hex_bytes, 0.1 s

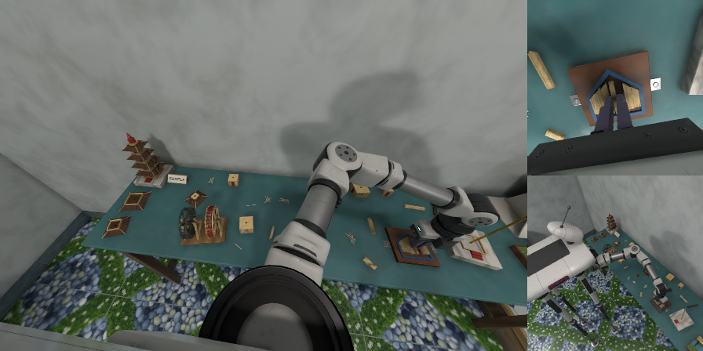R 522 603 231, 0 100 0, 99 0 -11, 8. Base. Camera 638, 0 74 67, 100 0 0

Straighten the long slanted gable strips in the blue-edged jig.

8008008008018007F5D4B800800800
